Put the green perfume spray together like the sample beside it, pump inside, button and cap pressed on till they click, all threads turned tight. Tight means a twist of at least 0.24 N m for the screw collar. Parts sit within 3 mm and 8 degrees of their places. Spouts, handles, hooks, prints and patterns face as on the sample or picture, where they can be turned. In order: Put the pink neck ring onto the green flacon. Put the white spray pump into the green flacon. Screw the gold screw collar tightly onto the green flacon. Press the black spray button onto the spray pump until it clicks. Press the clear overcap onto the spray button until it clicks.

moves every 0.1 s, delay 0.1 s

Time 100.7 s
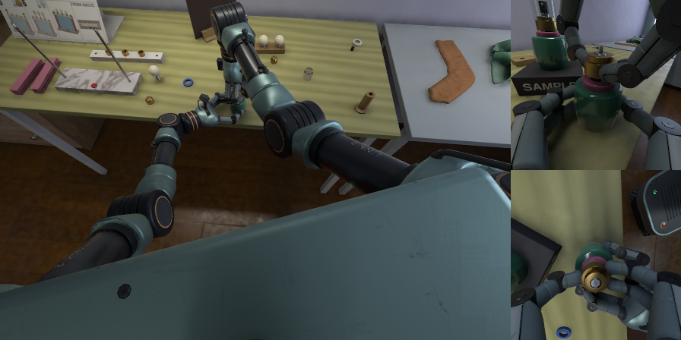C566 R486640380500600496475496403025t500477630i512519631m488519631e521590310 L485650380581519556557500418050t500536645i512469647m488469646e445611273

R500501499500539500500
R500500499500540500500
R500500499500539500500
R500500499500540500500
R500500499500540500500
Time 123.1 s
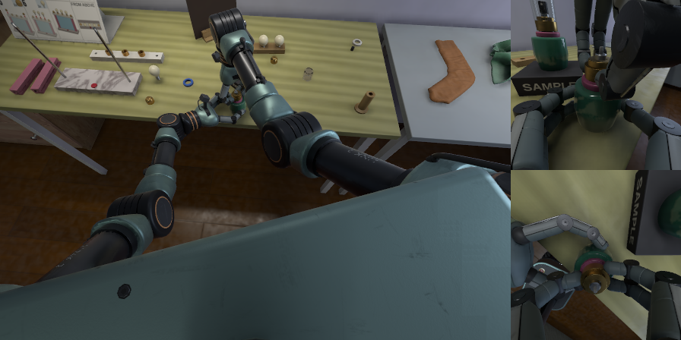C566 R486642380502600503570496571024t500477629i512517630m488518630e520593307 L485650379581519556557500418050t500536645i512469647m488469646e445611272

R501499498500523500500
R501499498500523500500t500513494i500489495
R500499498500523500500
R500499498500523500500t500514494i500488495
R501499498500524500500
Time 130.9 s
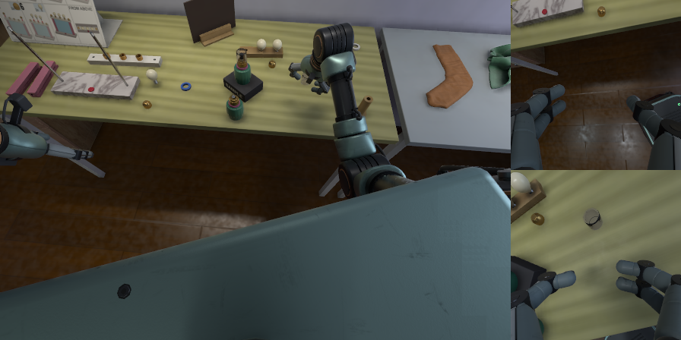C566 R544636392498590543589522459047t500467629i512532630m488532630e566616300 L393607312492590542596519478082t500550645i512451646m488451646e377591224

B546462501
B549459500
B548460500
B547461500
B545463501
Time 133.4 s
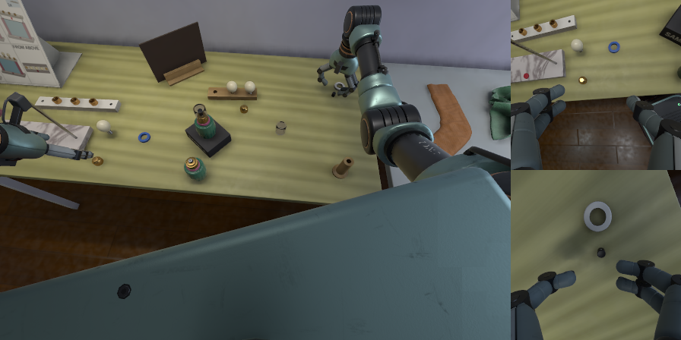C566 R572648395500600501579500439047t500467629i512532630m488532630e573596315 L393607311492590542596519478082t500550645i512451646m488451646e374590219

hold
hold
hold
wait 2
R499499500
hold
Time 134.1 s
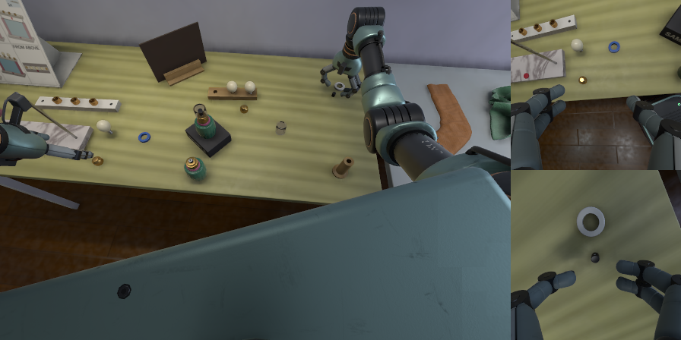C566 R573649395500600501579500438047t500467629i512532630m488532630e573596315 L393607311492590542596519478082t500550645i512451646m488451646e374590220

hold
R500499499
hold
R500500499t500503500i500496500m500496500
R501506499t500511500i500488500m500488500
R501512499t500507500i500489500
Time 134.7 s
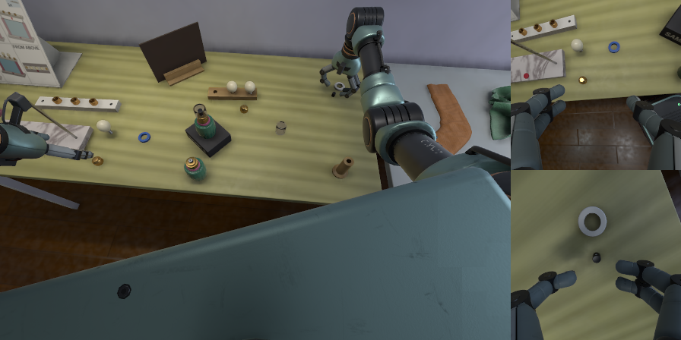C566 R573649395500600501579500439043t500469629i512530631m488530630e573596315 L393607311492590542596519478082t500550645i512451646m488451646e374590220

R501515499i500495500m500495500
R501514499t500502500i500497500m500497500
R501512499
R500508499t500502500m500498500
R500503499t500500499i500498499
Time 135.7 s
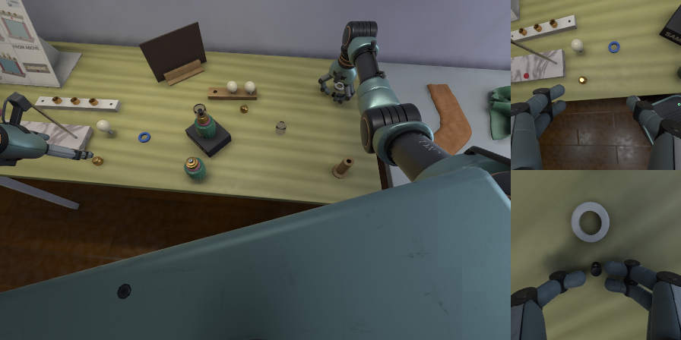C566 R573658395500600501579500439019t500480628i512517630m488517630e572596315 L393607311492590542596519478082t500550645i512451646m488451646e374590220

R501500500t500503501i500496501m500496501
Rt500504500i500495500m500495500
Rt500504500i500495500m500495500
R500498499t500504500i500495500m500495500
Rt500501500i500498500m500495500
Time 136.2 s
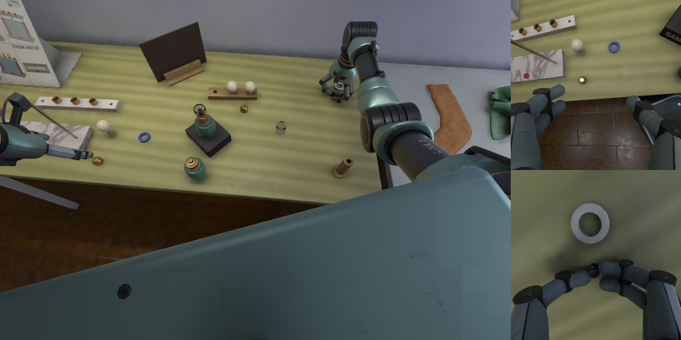C566 R573658396500600501579500439008t500485630i512511631m488511631e572596316 L393607311492590542596519478082t500550645i512451646m488451646e374590219

Rt500498500i500501500m500495500
Rt500501499i500499499m500500499
Rt500504498i500497498m500499499
Rt500506497i500494497m500498498
Rt500506497i500493497m500497498
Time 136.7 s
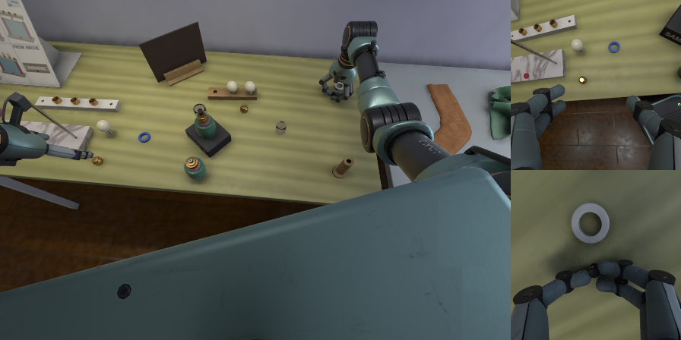C566 R573658396500600501579500439005t500487629i512510631m488507630e572596316 L393607311492590542596519478082t500550645i512451646m488451646e374590220

hold
Rt500506497i500493497m500498499
hold
Ri500492497m500498500
Rt500507497
R500498499
R500491499
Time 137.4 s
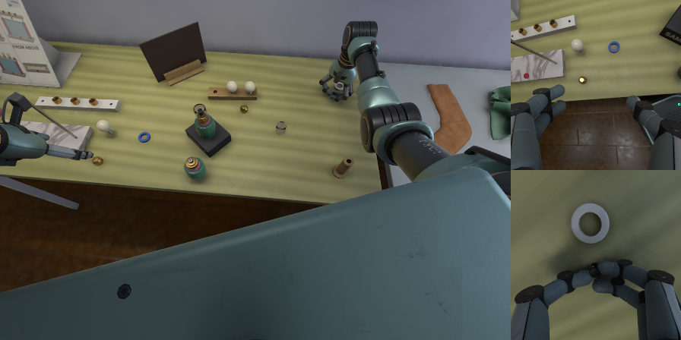C566 R573658396500600501579500439002t500488630i512511632m488503628e572596316 L393607311492590542596519478082t500550645i512451646m488451646e374590220

R500482499500499500500
R501472499501495499500
R501465499502489498500
R502463496503481496500
R503466493504475494500
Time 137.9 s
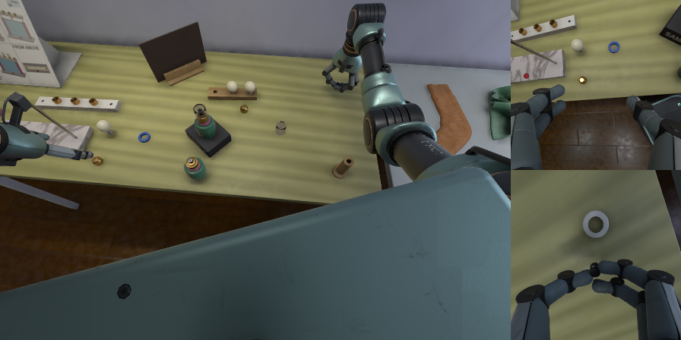C566 R574645396502600503586500448001t500488630i512511632m488502628e573596315 L393607311492590542596519478082t500550645i512451646m488451646e374590219

R503472491505471495500
R502479490505469496500
R502484490505471497500
R501485491506472498500t500506496i500491495
R501485491506475498500
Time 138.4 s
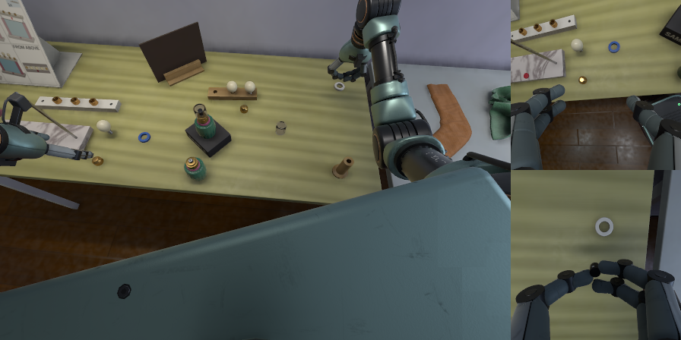C566 R575632392506599516600494500001t500488630i512511632m488502628e579601309 L393607311492590542596519478082t500550645i512451646m488451646e374590220

R501485491505479498500
R501484491503485498500
R500484491501490499500
R500489494
R500496497500499500500
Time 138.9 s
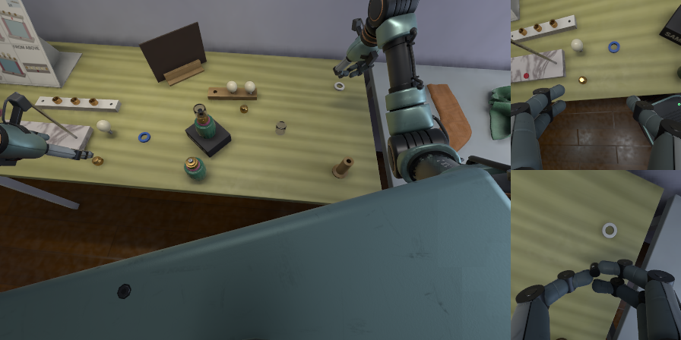C566 R575624387503597524595490529001t500488630i512511632m488502628e587603304 L393607311492590542596519478082t500550645i512451646m488451646e374590220

R501499499
hold
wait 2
B501502500
B502508499
B503516497
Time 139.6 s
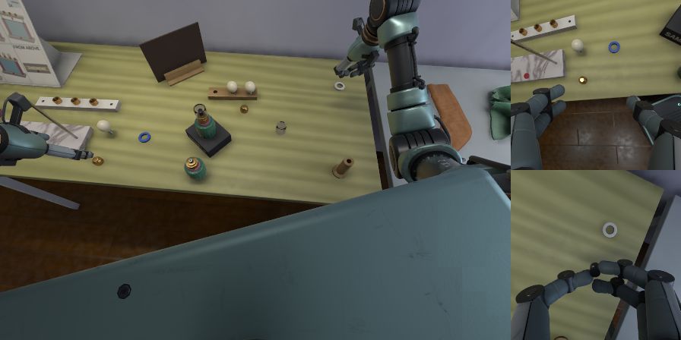C566 R574624387503597524595490529001t500488630i512511632m488502628e587602304 L393607311491590542596519478082t500550645i512451646m488451646e373590220

B504524495
B505531494
B507538493
B508545492
B509551490
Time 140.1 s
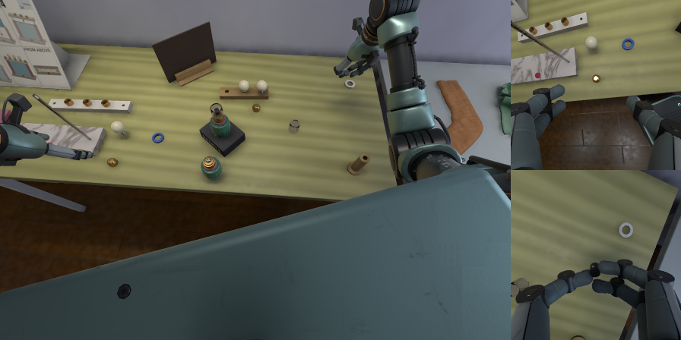C566 R574624387503597524595490529001t500488630i512511632m488502628e587602304 L393607311492590542596519478082t500550645i512451646m488451646e374591220

B510557489
B511560488
B512564488
B512566488
B512569487
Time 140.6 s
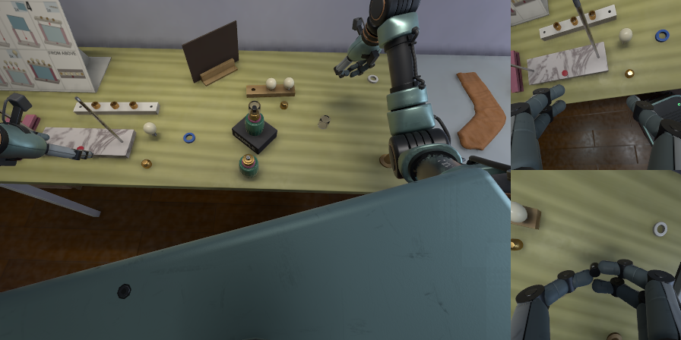C566 R575624387503597524595490529001t500488630i512511632m488502628e591602304 L393607311492590542596519478082t500550645i512451646m488451646e378591220

B512569486
B513570486
B513569487
B512565488
B511563488
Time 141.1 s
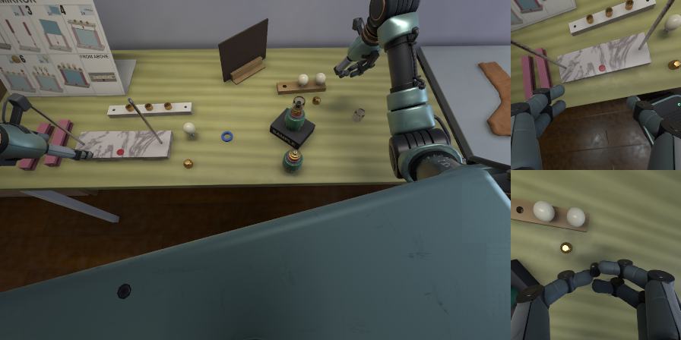C566 R575624387503597524595490529001t500488630i512511632m488502628e591602304 L393608311492590542596519478082t500550645i512451646m488451646e379591220

B511558489
B510553490
B509548491
B507543492
B506535493
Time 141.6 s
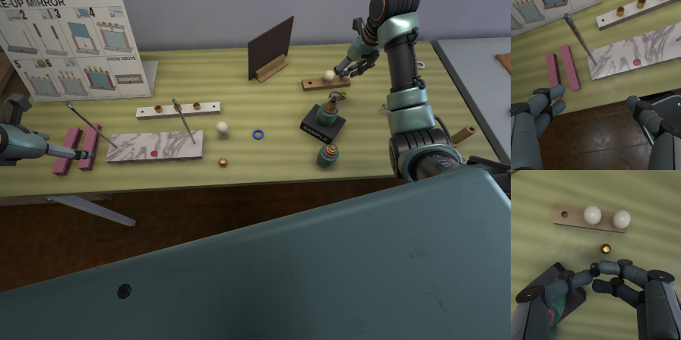C566 R575624387503597524595490529001t500488630i512511632m488502628e590602304 L393608311492590542596519478082t500550645i512451646m488451646e377590219

B505530494
B504521496
B502513498
hold
hold
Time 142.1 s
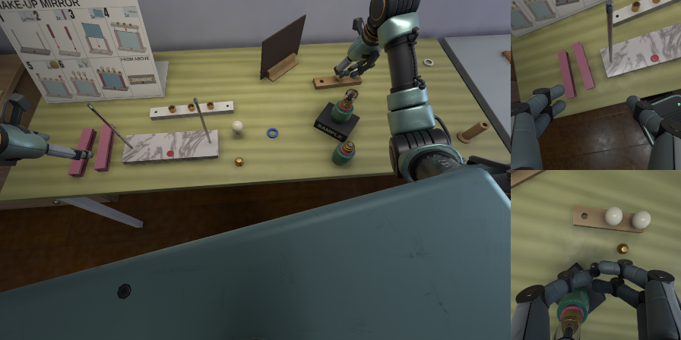C566 R575624387503597524595489529001t500488630i512511632m488502628e589602304 L393608311492590542596519478082t500550645i512451646m488451646e376590220

hold
hold
hold
hold
hold
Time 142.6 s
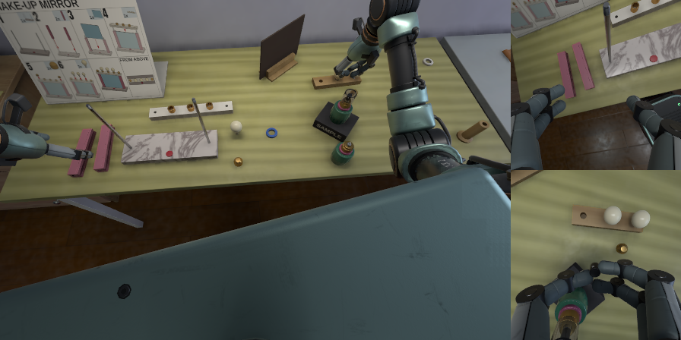C566 R575624387503597524595490529001t500488630i512511632m488502628e588602304 L393607311492590542596519478082t500550645i512451646m488451646e375590220

hold
hold
R500487498500498500500
R498475496501495499500
R495467491505488498500
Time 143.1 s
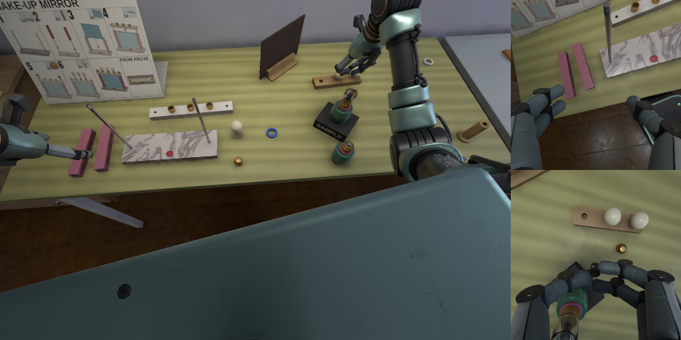C566 R574619387503597524594489533001t500488630i512511632m488502628e588601305 L393607311492590542596519478082t500550645i512451646m488451646e374590220

R492466485509481497500
R490474479511479496500
R488483475513479496500
R488491472515479494500
R489497471515479493500
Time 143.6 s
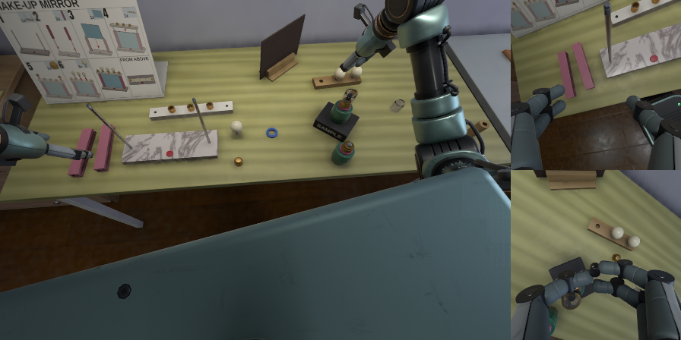C566 R569607378499590543577473558001t500488630i512511632m488502628e599600298 L393607311492590542596519478082t500550645i512451646m488451646e374590220

R490503469513477491500
R491507468510475488500
R492510468505473485500
R494512469499472483500
R497512472493473483500
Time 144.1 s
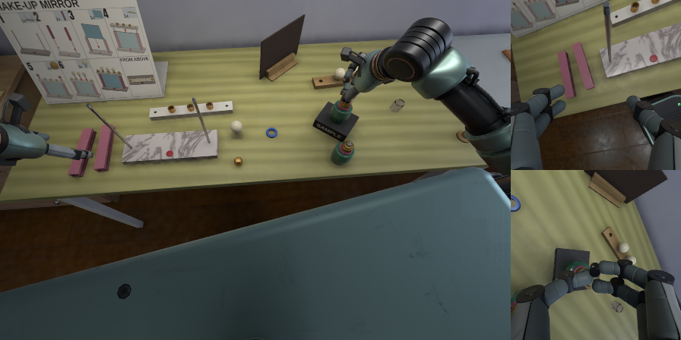C566 R563610362494582557534448578001t500488630i512511632m488502628e623586279 L393607312492590542596519478082t500550645i512451646m488451646e374591220

R500511477490475485500
R502510480488477487500
R503510482486479488500
R504510483486480490500
R504510483486480491500
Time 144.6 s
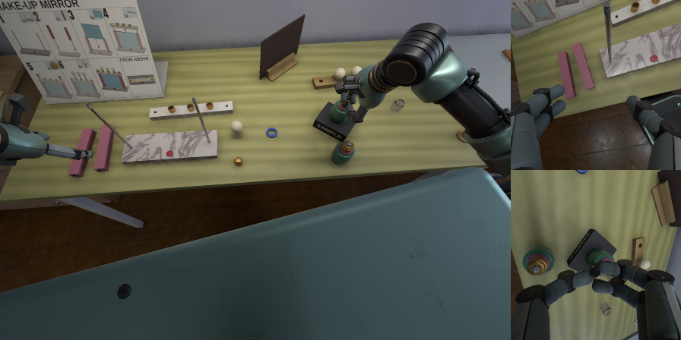C566 R563617350495593536484464592001t500488630i512511632m488502628e624586278 L393607312492590542596519478082t500550645i512451646m488451646e374591220

R506511482486480492500
R507512481485479493500
R511513481487479494500
R512514482489481495500
R513513483492484496500
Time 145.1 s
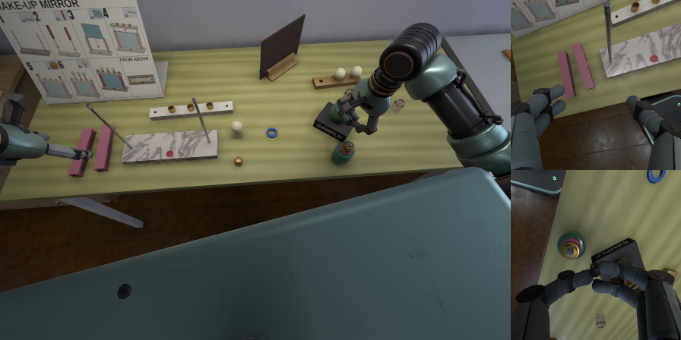C566 R568624339500599510446491584001t500488630i512511632m488502628e619593279 L393607311492590542596519478082t500550645i512451646m488451646e375591220

R511511485495489498500
R510509490498494499500
R507506494
R503503496
hold
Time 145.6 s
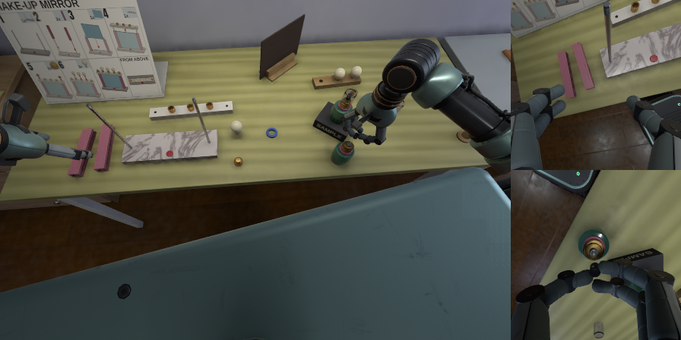C566 R572630334502600504434498575001t500488630i512511632m488502628e626583275 L393607311492590542596519478082t500550645i512451646m488451646e374591220

hold
hold
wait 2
R502499499
hold
hold
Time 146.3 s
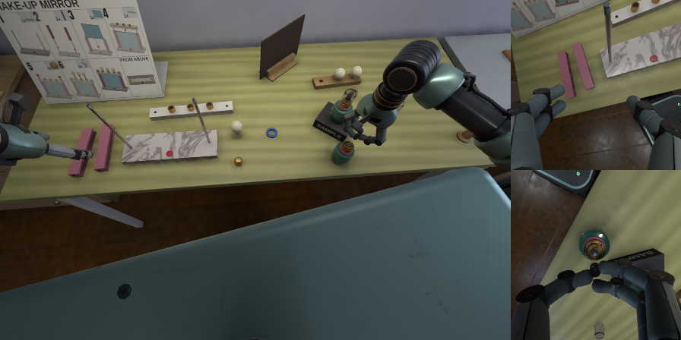C566 R573630334502600504434498576001t500488630i512511632m488502628e627581275 L393607311492590542596519478082t500550645i512451646m488451646e375591220

hold
R500499498499500500500
R498500497498500501500
R497502497498499501500
R497502497498499501500
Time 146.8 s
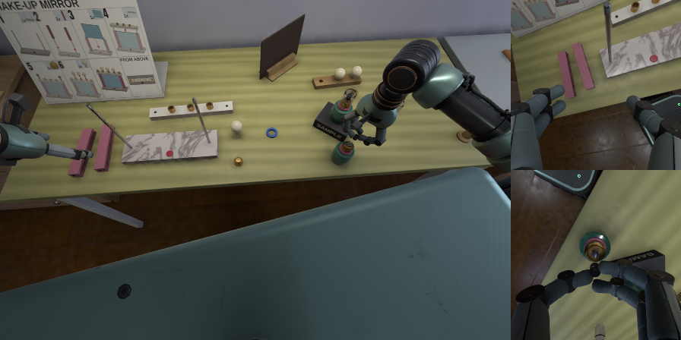C566 R572630333501600502434499575001t500488630i512511632m488502628e626583275 L393607311492590542596519478082t500550645i512451646m488451646e374591220

R497502497498500500500
R498503496498500500500
R498503497
R499503498
R500503499
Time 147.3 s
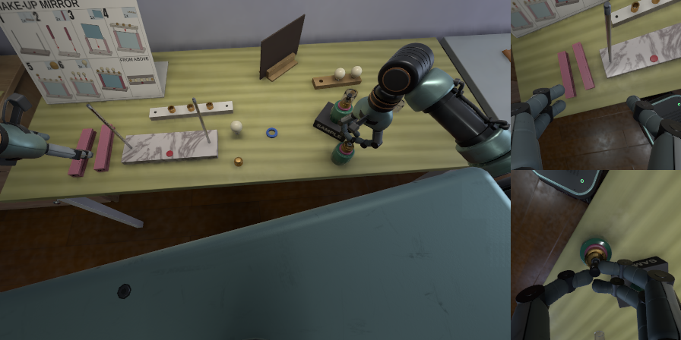C566 R571632332500600499434501575001t500488630i512511632m488502628e622590275 L393607311492590542596519478082t500550645i512451646m488451646e375591220

R501503499
R500502498
R500501498
R500502499
R500503499
